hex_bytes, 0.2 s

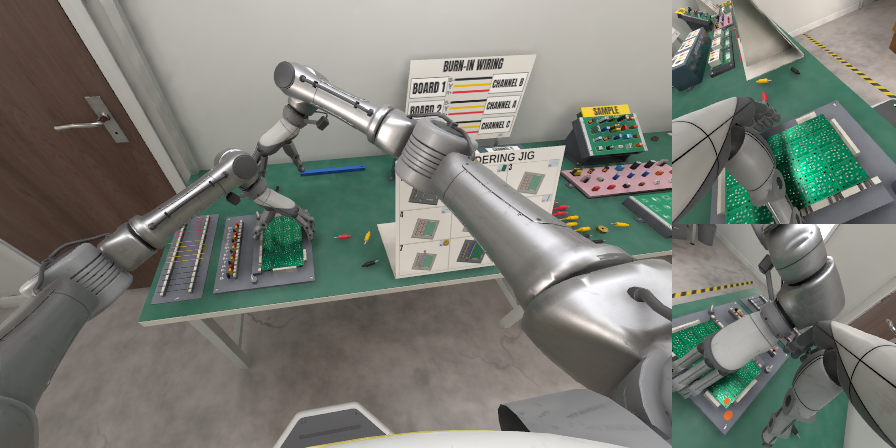R -151 448 573, 0 100 -1, -92 0 -40, 104, tips 9 -10 133, 25 112 135, 7 113 135, -11 113 131. L -145 570 447, -7 96 -28, -98 -12 -16, 104, tips 7 23 126, 25 -126 126, 7 -126 127, -11 -126 123. Base. Camera 597, 0 75 66, 100 0 0

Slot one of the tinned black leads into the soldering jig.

80080080080080080000080080080080080080080080080080080080084683F71B8167F07C9014800800800800800800800800800800800800800800800
